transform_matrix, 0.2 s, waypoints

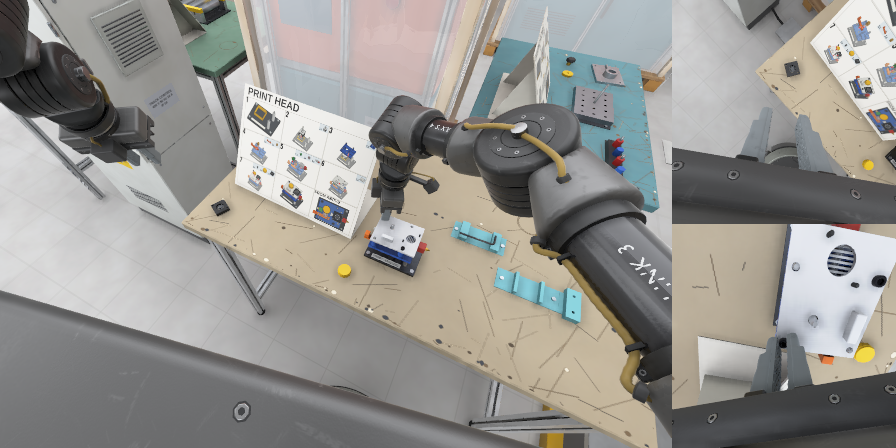R 600 10 962, 0 0 -100, -98 -18 0, 8. L 437 464 1194, 36 15 -92, 39 -92 0, 27. Base. Head 14 55. Camera 120 18 1579, 55 14 -82, 25 -97 0
right matrix: 0.179 -0.984 -0.001 0.600 -0.984 -0.179 0.000 0.010 -0.001 0.001 -1.000 0.962; gripper: 0.008
left matrix: 0.847 0.393 0.357 0.437 0.362 -0.920 0.152 0.464 0.389 0.000 -0.921 1.194; gripper: 0.027
base: 0.000 0.000 0.000
head: 0.251 0.961

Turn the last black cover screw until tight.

right matrix: 0.122 -0.993 -0.001 0.601 -0.993 -0.122 0.000 0.010 0.000 0.001 -1.000 0.962; gripper: 0.000
left matrix: 0.847 0.393 0.357 0.437 0.362 -0.920 0.153 0.464 0.388 0.000 -0.921 1.194
